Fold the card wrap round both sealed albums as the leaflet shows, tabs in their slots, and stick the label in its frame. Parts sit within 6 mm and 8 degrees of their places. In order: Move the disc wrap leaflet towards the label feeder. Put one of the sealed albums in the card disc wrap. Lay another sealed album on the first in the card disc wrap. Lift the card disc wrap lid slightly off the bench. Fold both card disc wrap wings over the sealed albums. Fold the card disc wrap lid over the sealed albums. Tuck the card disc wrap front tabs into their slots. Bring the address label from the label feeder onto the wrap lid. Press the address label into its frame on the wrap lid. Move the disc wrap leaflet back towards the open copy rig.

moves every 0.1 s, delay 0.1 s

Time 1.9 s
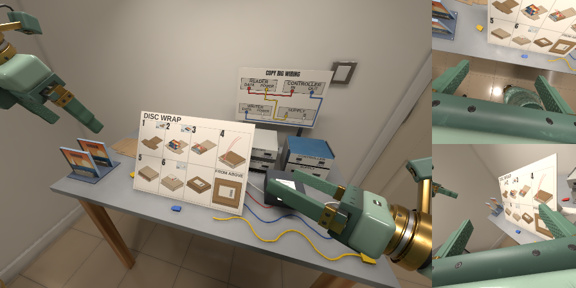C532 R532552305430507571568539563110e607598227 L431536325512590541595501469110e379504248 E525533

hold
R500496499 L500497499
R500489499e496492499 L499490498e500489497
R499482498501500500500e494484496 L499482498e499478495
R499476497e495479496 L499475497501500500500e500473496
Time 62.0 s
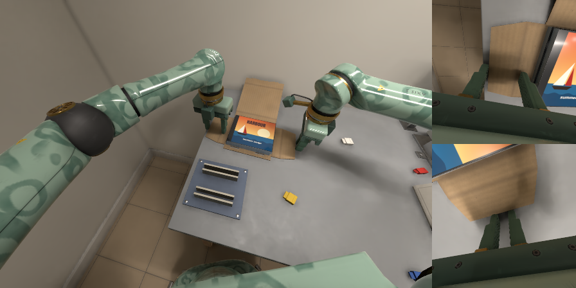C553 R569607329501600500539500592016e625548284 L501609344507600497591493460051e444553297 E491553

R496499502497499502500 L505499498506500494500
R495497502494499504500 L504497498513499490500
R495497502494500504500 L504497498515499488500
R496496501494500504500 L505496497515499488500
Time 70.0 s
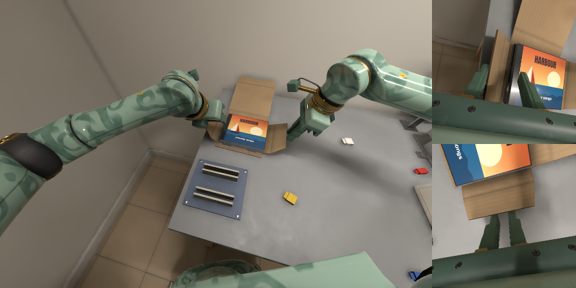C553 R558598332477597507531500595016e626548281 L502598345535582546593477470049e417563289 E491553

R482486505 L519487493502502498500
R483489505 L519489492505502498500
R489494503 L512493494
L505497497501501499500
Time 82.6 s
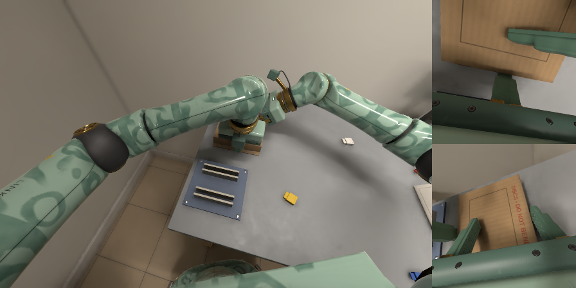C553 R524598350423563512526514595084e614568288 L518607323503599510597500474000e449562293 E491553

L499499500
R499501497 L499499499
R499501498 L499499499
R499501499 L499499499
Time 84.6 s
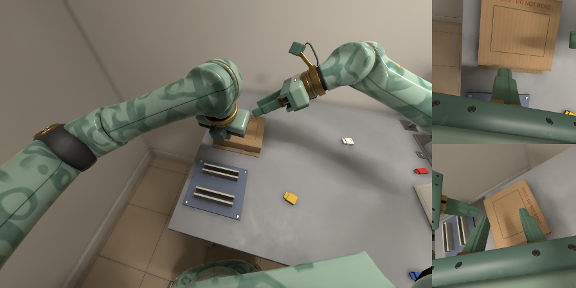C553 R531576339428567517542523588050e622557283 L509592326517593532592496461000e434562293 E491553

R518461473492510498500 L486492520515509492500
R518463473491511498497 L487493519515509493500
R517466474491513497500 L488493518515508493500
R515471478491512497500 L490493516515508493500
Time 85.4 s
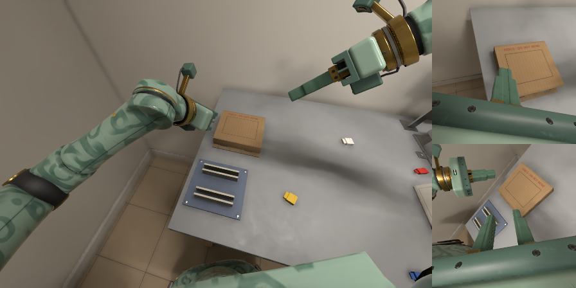C553 R543553323437574523565535567030e632542273 L500587340547565559578500438000e414578280 E491553

hold
hold
hold
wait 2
L501501499
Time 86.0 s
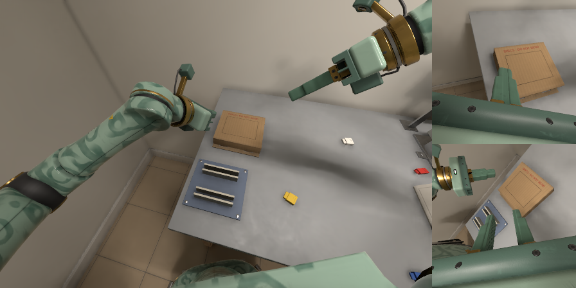C553 R543553323436574522565535568030e632542273 L499587340548564559578500437000e413579278 E491553

hold
L500500500
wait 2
R500498500
R500495499e499497501 L500500499e501500497
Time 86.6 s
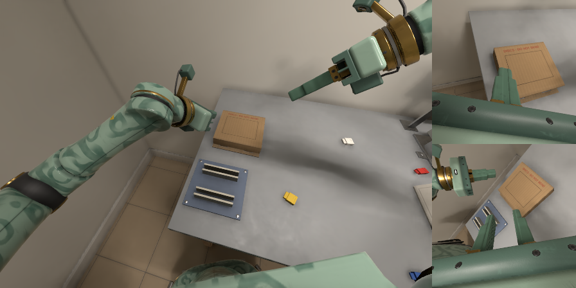C553 R543553323436574522565535568030e632542273 L500587341548564559578500437000e413579278 E491553

R500491499e498494501 L500501500e502497494
R500487498e498492500 Le501493491
R500485498e498489500 Le501490490
R500483499e497487499 Le501488489
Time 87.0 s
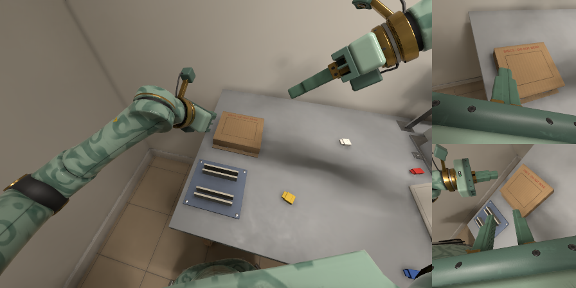C553 R542552324436574522565535568030e631543275 L500590342548564559577500437000e413581278 E491553

R500481500e497485499 Le502487488
R500481500e497483499 L499499500e502486488
R500482499e497484499 Le502487489
R500483500e498485499 Le502487490
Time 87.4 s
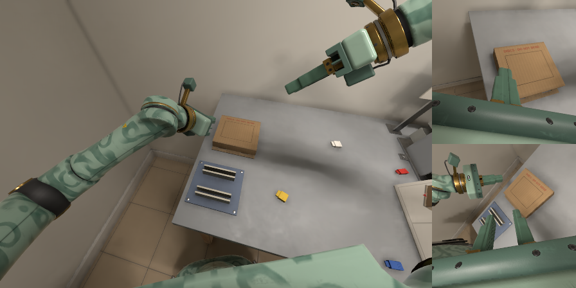C553 R542552328436574522565535568030e629545278 L499599346548564559577500437000e413584277 E491553

R500485500e498486499 L500499500e502488492
R499488500e498489500 Le502490494
R500491500e498493500 Le502493496
R500495500e499496500 L500499500
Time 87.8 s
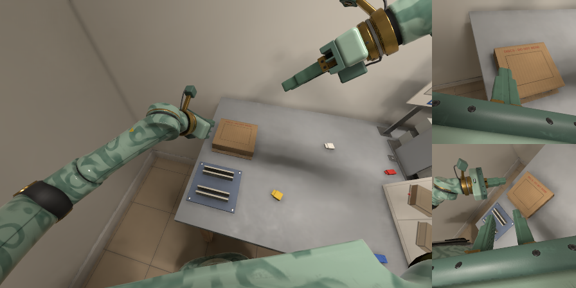C553 R541553332436574522565535568030e628546281 L498606349548564559577500437000e414586276 E491553

R500498500
hold
hold
hold
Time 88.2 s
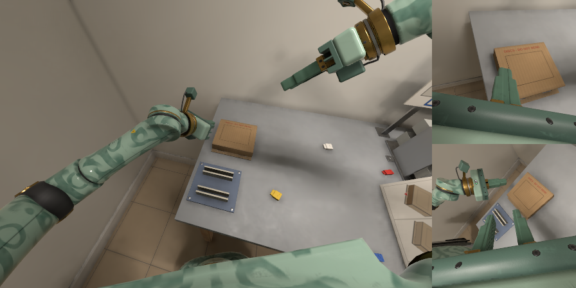C553 R541553332436574522565535568030e627547281 L498607349548564559577500437000e414586276 E491553

R499499500 L499499499
R497499500500499499500 L497499500 B500499498
R495499501 L494499500500499500500 B499498496
R492499502500499500500 L492499500 B498498494
R490500502500498501500 L489499500500498500500 B498497492
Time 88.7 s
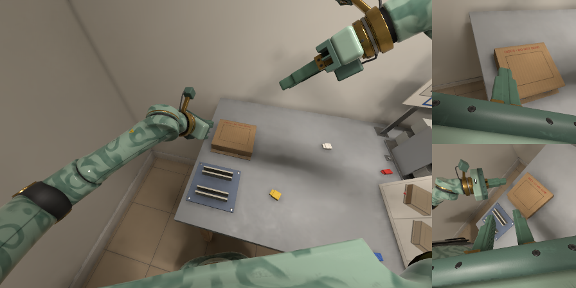C553 R540553333437575522564535568030e626547283 L497607350548564559578500437000e413586275 E491553

R486500503500498500500 L485499501 B498495490
R484499505500498500500 L482500501500498500500 B497494488
R482499505501497500500 L480500501500497500500 B497494486
R480499504501497500500 L478499499500496500500 B496494484
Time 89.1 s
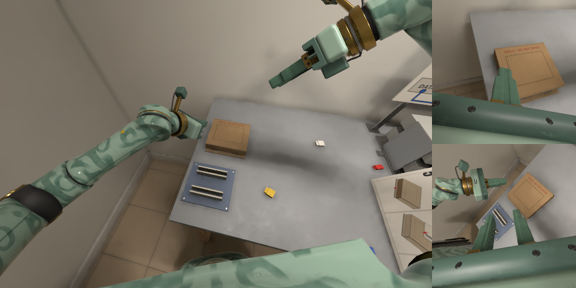C553 R534553334436574520562535570030e622548288 L490607350546564561580500439000e408585273 E491553

R477499505500497500500 L475499500500496500500 B496493483
R475500505500496500500 L474499500500496500500 B496492482
R474499506500496501500 L473499500500496500500 B495491480
R473499505500496501500 L471500499500496500500e484498486 B495491479
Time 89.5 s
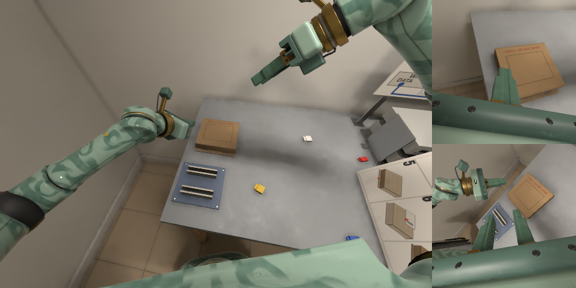C553 R524553337435575516558535573030e614549297 L480607350543564564583500444000e401584270 E491553

R472499504501496500500 L470499497500496500500e484498485 B495491478
R470499504501496500500 L468499497500496500500 B495491477
R469500504500495500500 L467500497500496500500 B495490477
R469499504500495500500 L468500497500495500500 B494490477
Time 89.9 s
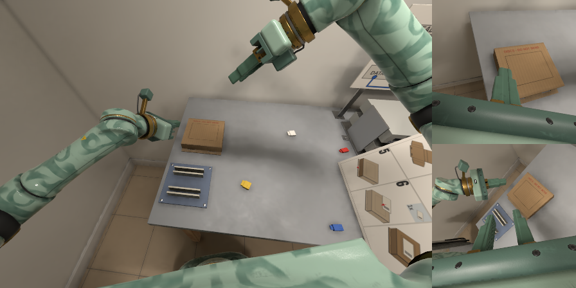C553 R511553339434574512553535577030e604549305 L466607349539564566586500450000e394582263 E491553

R469499503500496501500 L468500496500495501500 B494490477
R470499502501496501500 L468498495500496500500 B495490477
R470499502501496500500 L468499495500496500500 B495491478
R471499502500496500500 L470500495500495500500 B495491478
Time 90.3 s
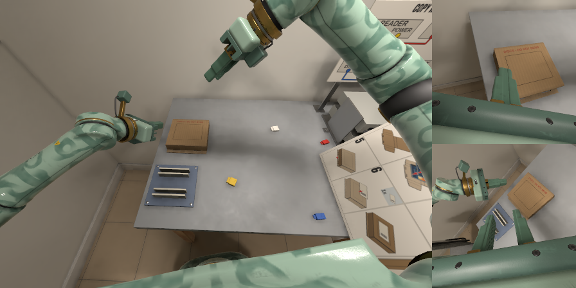C553 R497553341433574507547535581030e592548311 L451607348534564569590500456000e385579256 E491553

R471499500500496500500 L471500494500495500500 B495491479
R473499500500496500500 L473499494500496500500 B495491480
R475499500500496501500 L474500494500497500500 B495492481
R476500499500496501500 L475500494500497500500 B496492482
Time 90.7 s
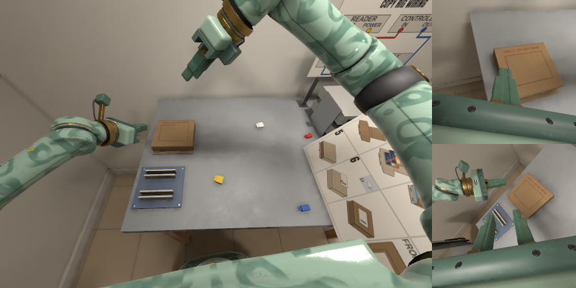C553 R484553342433575503542535584030e580546315 L438607345529565571593500462000e379575249 E491553

R478500499501497500500 L478499494500497500500e492495486 B496493483
R481499499501498500500 L481499495500497500500 B497494485
R484498498500498500500 L483499495500497500500 B497495487
R486499499500498500500 L486500496 B497495490
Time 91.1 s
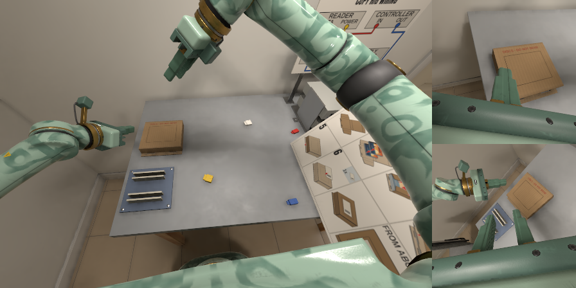C553 R474553341433574499538535586030e571545317 L428607343526565572594500467000e375572242 E491553

R488500499500498500500 L489500496500498500500 B498496492
R491500499 L491499497 B499497493
R494500500 L494500498 B499498495
R497499499 L497500499
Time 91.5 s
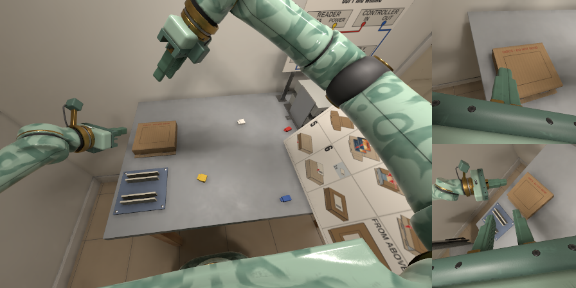C553 R469553341433574497535535587030e566544318 L423607341524565573595500470000e373569239 E491553

hold
hold
hold
hold
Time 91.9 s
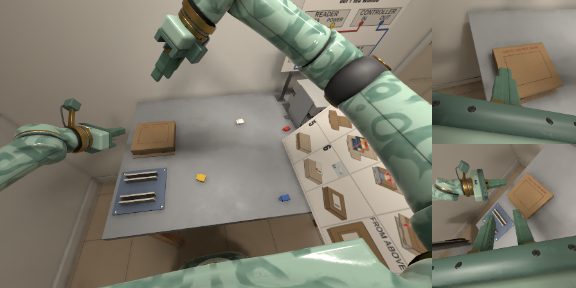C553 R468553341433574497536535587030e566544318 L422607341524565573595500470000e373569239 E491553

hold
R506477503496504502500
R513455507491507503500
R524452508490509502500
R533458507491510501500
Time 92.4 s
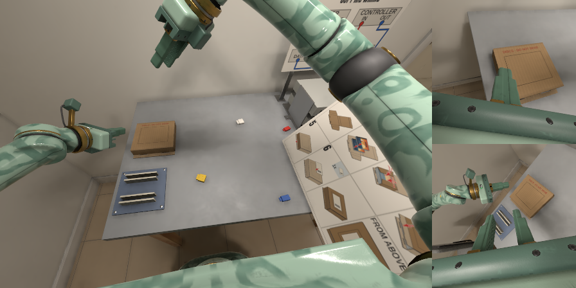C553 R471544342431573496539542582030e566539318 L422607341524565573595500470000e373569239 E491553

R540465506493510501500
R545470505493510500500
R548475504494510499500
R550479503495510499500
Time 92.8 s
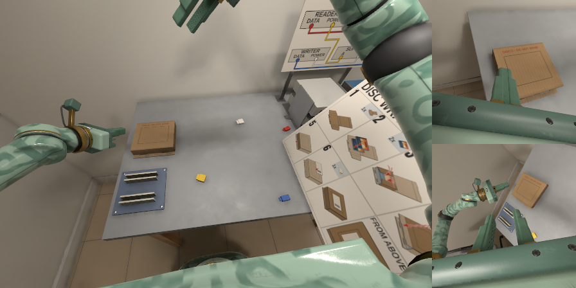C553 R488527345430571498550552569030e577531316 L422607341524565573595499469000e373569239 E491553

R552482502496510499500
R553485502496509498500
R553488502497509498500e532496485
R554490503498510498500e531498484
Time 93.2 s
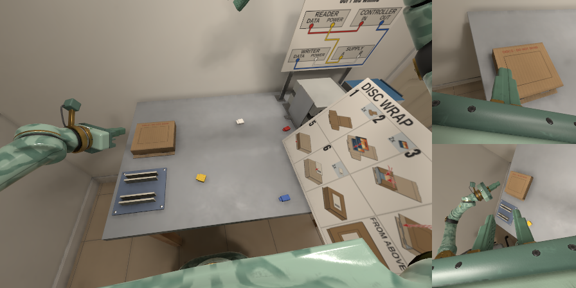C553 R511519347431572504561555557030e593527311 L422607341524565573595499469000e372569239 E491553

R555493502498510498500
R555494501498510499500
R555496501499510499500
R555498501499510498500
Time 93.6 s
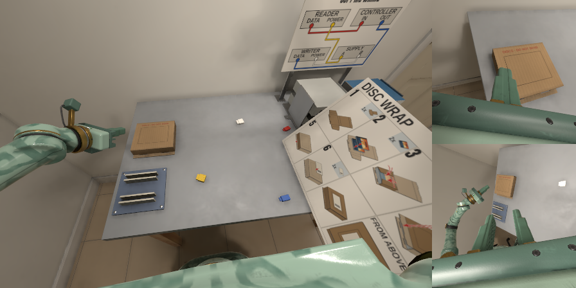C553 R535515348433573512569556545030e607526303 L422607341524565573595499469000e372569239 E491553

R554500501500510499500
R555501501501510499500
R555503501501510499500
R554504500501510500500
